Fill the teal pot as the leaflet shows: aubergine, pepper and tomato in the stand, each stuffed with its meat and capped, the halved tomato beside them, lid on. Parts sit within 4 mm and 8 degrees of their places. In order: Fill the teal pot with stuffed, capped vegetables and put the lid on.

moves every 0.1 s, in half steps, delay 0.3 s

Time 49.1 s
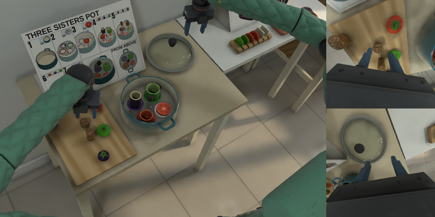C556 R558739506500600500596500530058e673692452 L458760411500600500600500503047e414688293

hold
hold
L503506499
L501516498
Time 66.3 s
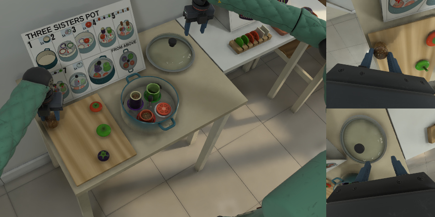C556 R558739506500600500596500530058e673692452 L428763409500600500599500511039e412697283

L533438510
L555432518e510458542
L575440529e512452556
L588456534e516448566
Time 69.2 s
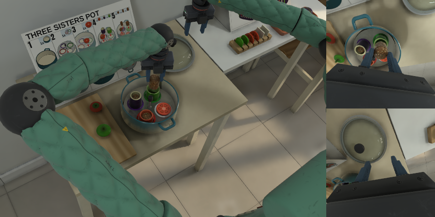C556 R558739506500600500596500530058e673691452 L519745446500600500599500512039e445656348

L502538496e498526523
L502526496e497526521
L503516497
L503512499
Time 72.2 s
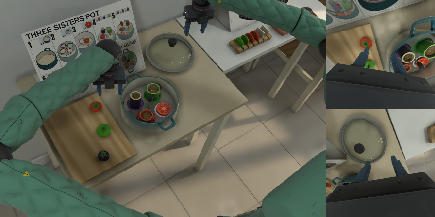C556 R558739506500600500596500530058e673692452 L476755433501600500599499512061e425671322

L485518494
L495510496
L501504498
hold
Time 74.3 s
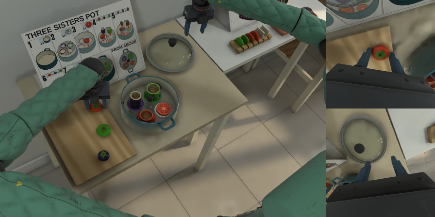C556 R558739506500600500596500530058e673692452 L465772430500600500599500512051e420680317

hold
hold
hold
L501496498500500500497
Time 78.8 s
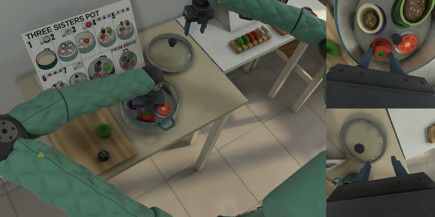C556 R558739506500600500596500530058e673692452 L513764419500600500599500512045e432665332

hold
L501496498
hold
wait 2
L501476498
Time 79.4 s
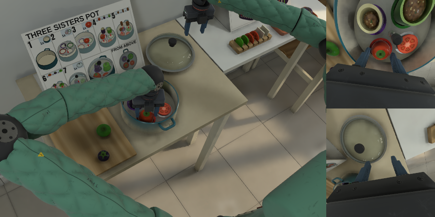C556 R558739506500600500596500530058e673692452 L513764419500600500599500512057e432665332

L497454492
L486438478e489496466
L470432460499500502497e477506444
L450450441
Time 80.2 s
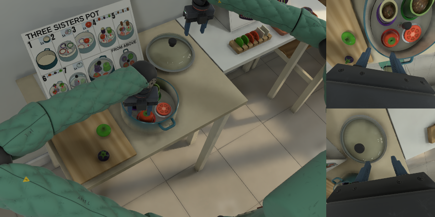C556 R558739505500600500595500530058e673692452 L504750409500600500599500512054e427665317

L430514416e465594397
L437518426e473592407
L449522438e483584429
L465524456e490564454
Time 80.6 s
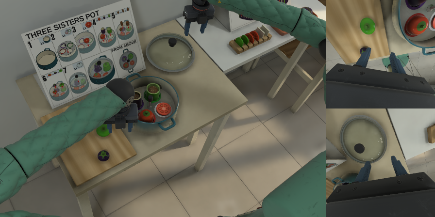C556 R558739506500600500596500530058e673692452 L488752391501600501599499512054e416680292

L479524473
L490520487
L496512494
hold
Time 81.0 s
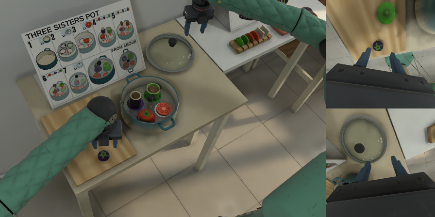C556 R558739506500600500596500530058e673692452 L478757380500600501599499512054e412700273

hold
hold
hold
L502516496
L502534496
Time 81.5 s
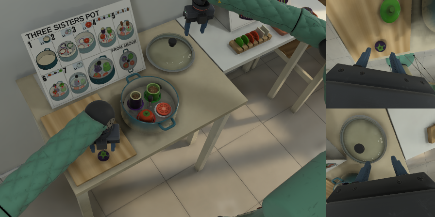C556 R558739506500600500596500530058e673692452 L477759379500600500599500512054e411703271

L502548496
L501552498500500500497
L501540498
L503522499
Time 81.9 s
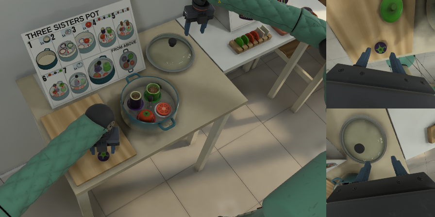C556 R558739506500600500596500530058e673692452 L477765379500600500599500512054e411704271

L503506497500500500497
hold
L501496498500500500497
hold
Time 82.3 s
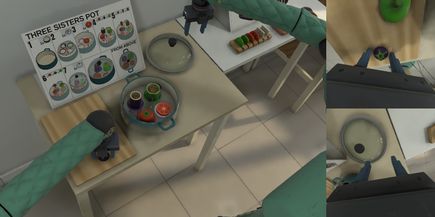C556 R558739506500600500596500530058e673692452 L477773379500600500599500512048e411706272

L503498499500500500497
hold
L503496499500500500497
hold
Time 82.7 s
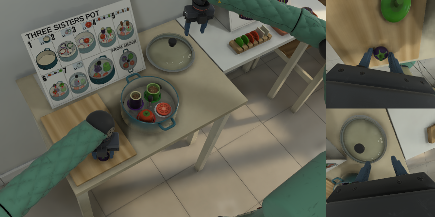C556 R558739506500600500596500530058e673692452 L477773379500600500599500512042e411706272

hold
L501496498499500502497
hold
hold
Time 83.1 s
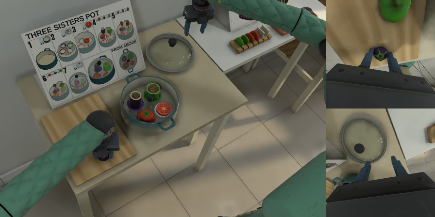C556 R558739506500600500596500530058e673692452 L477773379500600500599500512040e411706272

L504478500
L507458505e499486513
L513438521e501462531
L520428539e507428553
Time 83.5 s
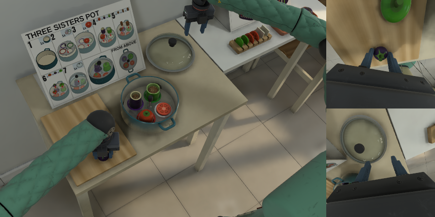C556 R558739506500600500596500530058e673692452 L477772379500600499599500512039e411705272

L531434564
L538452582
L544470594
L544482594503500499500
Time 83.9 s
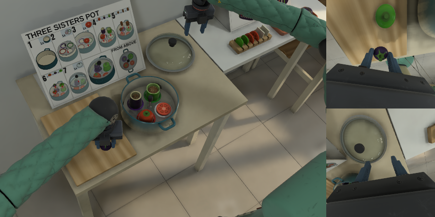C556 R558739506500600500596500530058e673692452 L480759385500600500599500512039e412698277

L544486594e536440617
L544486594e538452616
L543488591e542460613
L543490591e544466609
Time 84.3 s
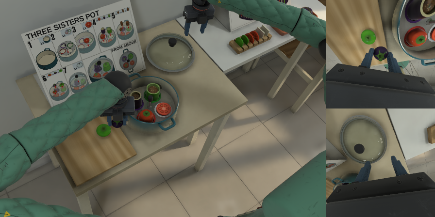C556 R558740506500600500595500530058e673692452 L489754405500600500599500512039e418676299

L539492581e541476599
L530496566e534486581
L523500547e526496564
L517502531
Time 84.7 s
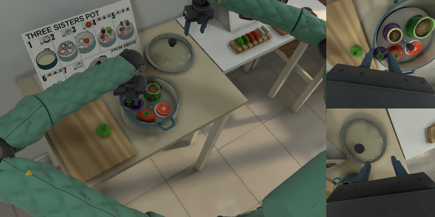C556 R558739506500600500596500530058e673692452 L498752425500600500599500512039e427666321

L510502517
L507502510
hold
hold
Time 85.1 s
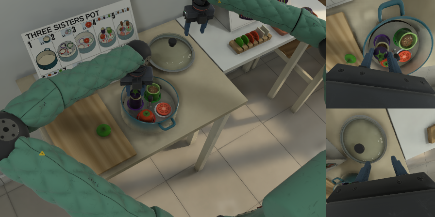C556 R558739506500600500596500530058e673692452 L502753434500600500599500512039e432663333

L501498498
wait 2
L503496499
L503500499
L503508499
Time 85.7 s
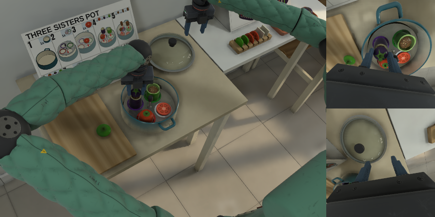C556 R558739506500600500596500530058e673692452 L502754435500600500599500512039e433663335

L502514496
L502514496
L503508499
hold
hold
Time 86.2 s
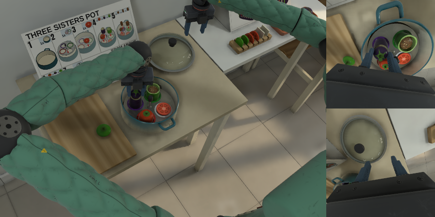C556 R558739506500600500596500530058e673692452 L502756435500600500599500512039e433664335

hold
L501496498500500500511
hold
hold
hold
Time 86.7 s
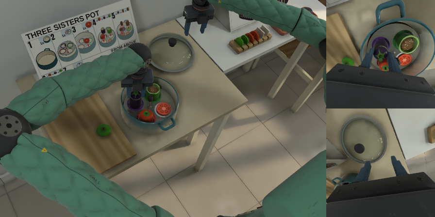C556 R558739506500600500596500530058e673692452 L502757435500600500599500512039e433664336

hold
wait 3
L503480499
L502462496
L496450489
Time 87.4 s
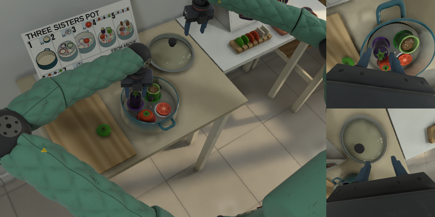C556 R558739506500600500596500530058e673692452 L502757435500600500599500512050e433664335

L484450477500500500516e492502479
L464466458e477516459
L449488438e465528441
L438504427e459538429
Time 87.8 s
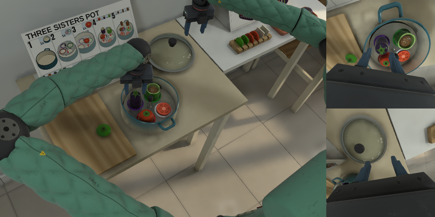C556 R558739506500600500596500530058e673692452 L501750434500600500599500512050e433662333

L438514427e462544428
L442520428e464550429
L443524431e465556430
L450526441
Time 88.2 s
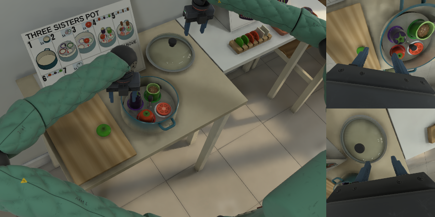C556 R558739505500600500596500530058e673691452 L489748421501600500599499512066e425667317

L464528453
L476526470
L488522482
L495516491
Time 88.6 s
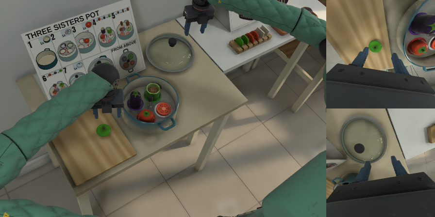C556 R558739506500600500596500530058e673692452 L478754408501600501599499512066e417679299

L500510496
hold
hold
hold
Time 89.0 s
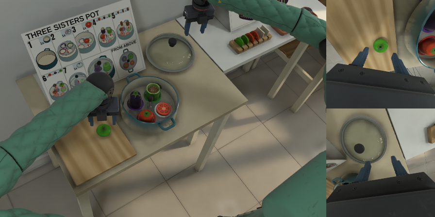C556 R558739506500600500596500530058e673692452 L475759404500600500599500512066e415683294

hold
L503514499
L503534499
L502546501e499510526
L503548499499500502497e497514527
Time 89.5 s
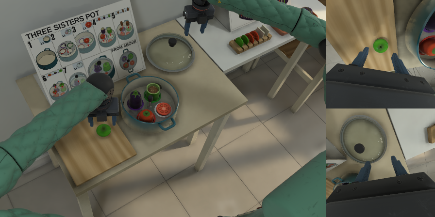C556 R558739506500600500595500530058e673692452 L475760404500600500599500512066e415684294

L501538498500500500496
L502522496500500500500
L502508496500500500497
hold
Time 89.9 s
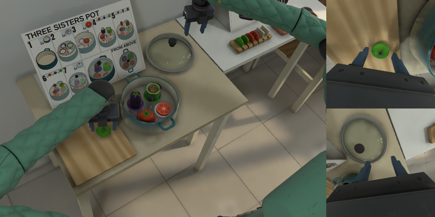C556 R558739506500600500596500530058e673692452 L475770405500600500599500512062e415686297

hold
L503496499500500500497
hold
L503496499502500501497
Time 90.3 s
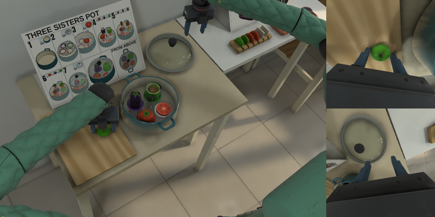C556 R558739506500600500596500530058e673692452 L475773404500600500599500512059e414687297

hold
L503496499500500500497
hold
hold
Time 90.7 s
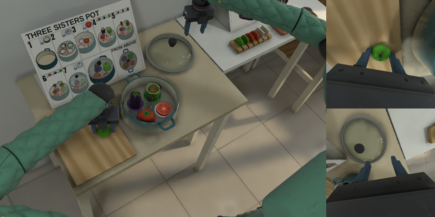C556 R558739506500600500596500530058e673692452 L475773404500600500599500512053e414687297

hold
L503476499
L505452502
L518426514
L534412528e521450542
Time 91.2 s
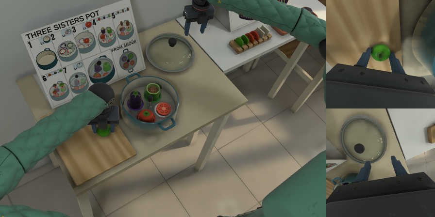C556 R558739506500600500596500530058e673692452 L475773405500600500599500512052e414687297

L552416545e529440568
L564428557e538436587
L573448567e545438601
L578460572e552444610
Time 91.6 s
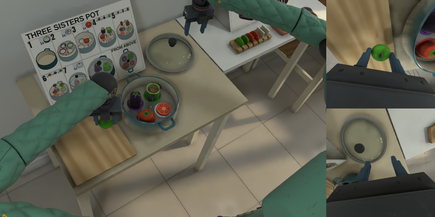C556 R558739506500600500596500530058e673692452 L478759408500600500599500512052e417680300

L579472572e553454611
L581482573e557462613
L583490574e560470612
L579500572e558482607
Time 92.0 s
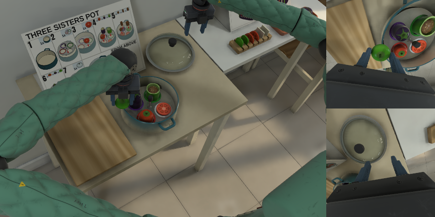C556 R558740506500600500596500530058e673692452 L493748422500600499599500512052e426666318

L572512565e554494600
L558524552e544504588
L536530531e529514563
L520530515e515518544
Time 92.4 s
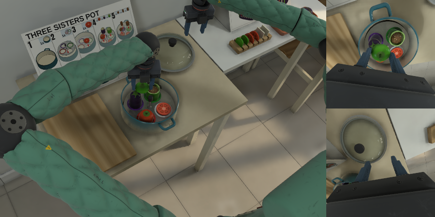C556 R558739506500600500596500530058e673692452 L510746438500600499599500512052e438658339

L509522504
L504512500
hold
hold
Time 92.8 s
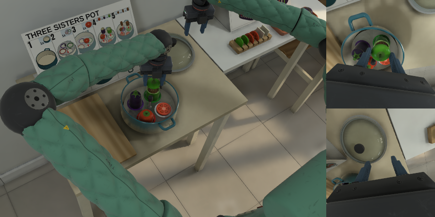C556 R558740506500600500595500530058e673692452 L518752446500600499599500512052e444659350

hold
hold
L501504498
L501510498
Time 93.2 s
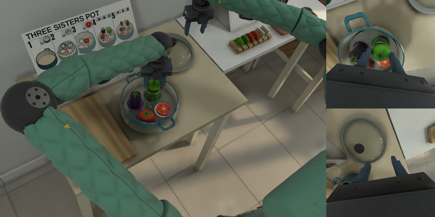C556 R558739506500600500596500530058e673691452 L519754446500600500599500512052e445659351

L501514498
L501514498
L501512498
L503508499
L503502497
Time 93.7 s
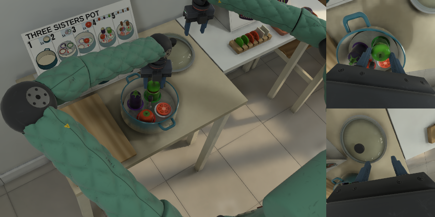C556 R558739506500600500596500530058e673692452 L519757446500600500599500512052e444660352

hold
hold
hold
L502498501500500500510
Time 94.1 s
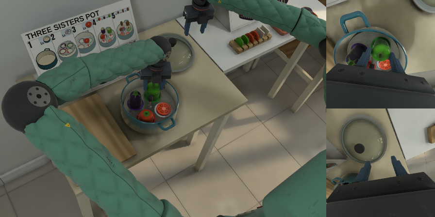C556 R558739506500600500596500530058e673691452 L519759446500600500599500512052e444661353

hold
hold
hold
L502496496
hold
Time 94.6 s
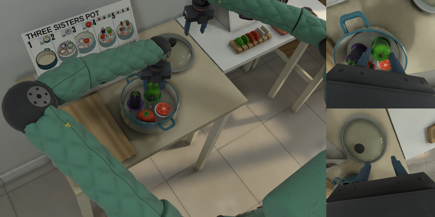C556 R558739506500600500596500530058e673691452 L519759446500600500599500512060e445661353

hold
hold
R498498499 L501478498
R491500500 L497456492
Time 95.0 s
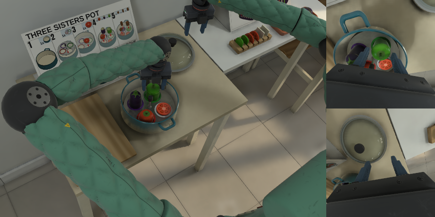C556 R558739506500600500596500530058e673691452 L519759446500600500599500512062e444661353

R485502500 L480438476e486494472
R480504500 L461430459e472498450
R471506500 L444440444e462504433
R464510502 L433458433e455514423
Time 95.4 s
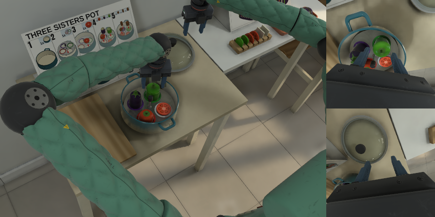C556 R556740506500600500595500530058e672692452 L518753445500600500599500512062e444659351

R463512505 L428476426e451526419
R463514505 L422486424e449534414
R468512503 L424490425e454538416
R472510503 L425490423e457544415
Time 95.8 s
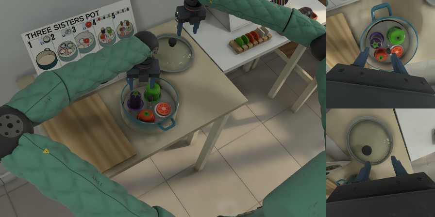C556 R550742507500600500596500530058e666693453 L505743433500600500599500511062e436659334

R477510503 L427490424e459550414
R482510501 L426492426e462556413
R487510501 L424492425e466560413
R489508500 L426490426e470564415
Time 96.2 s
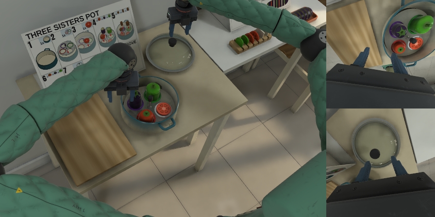C556 R542745508500600500596500530058e658694453 L488741417501600500599499511062e424667312

R494508499 L433492433e476564426
R498506499 L446494445e483556444
R502506501 L460494458
R502504501 L472494470
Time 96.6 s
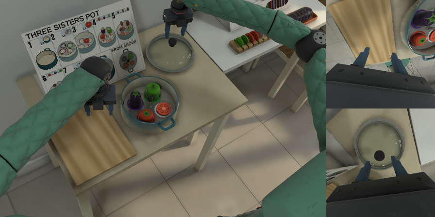C556 R539748508500600500596500530058e654696453 L471740401501600500599499511062e416681289

R503502499 L485496480
R501500498 L492496488
L496496494
hold
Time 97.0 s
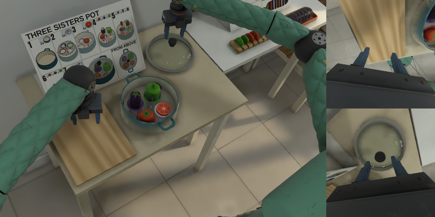C556 R539749508500600500596500530058e654697453 L463739393501600500599499512062e413691278

R503498499
hold
hold
R503508497
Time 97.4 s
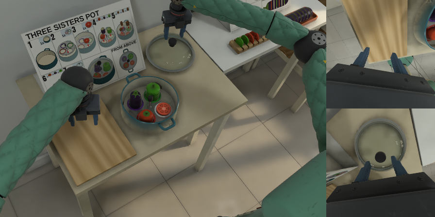C556 R538750508500600500596500530058e653697454 L462739392500600500599500512062e413693276

R502524496
R501536498
R503536499
R503528499
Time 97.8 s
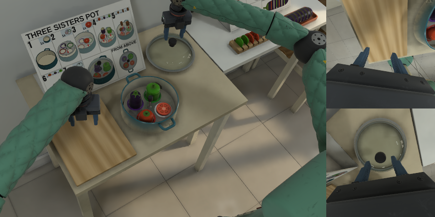C556 R538752508500600500596500530058e653698454 L462739392500600500599500512062e413693276

R503516497 L503496497
hold
R503498499
R503496499502500501460
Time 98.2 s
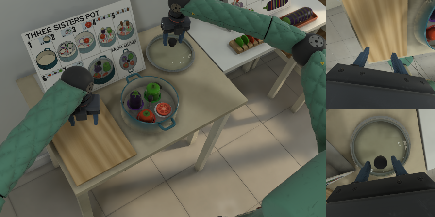C556 R538759508500600500596500530058e654702454 L462739392500600500599500512062e413693276

R503498499500500500460
R503496499499500502460
R503496499499500502460
R503496499500500500464
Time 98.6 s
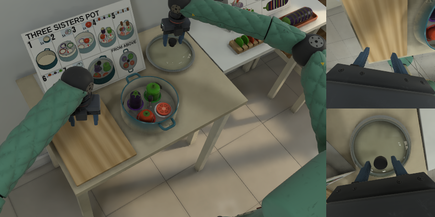C556 R538759508500600500595500530058e654702454 L462739392500600500599500512062e413693276

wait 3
R502478496
R503456493
R503426479
R504408460
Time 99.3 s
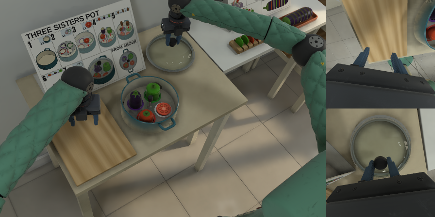C556 R538759508500600500595500530035e654702454 L462739392500600500599500512062e413693276

R504410441
R503422425
R498438411e506468492
R495450404e503472493
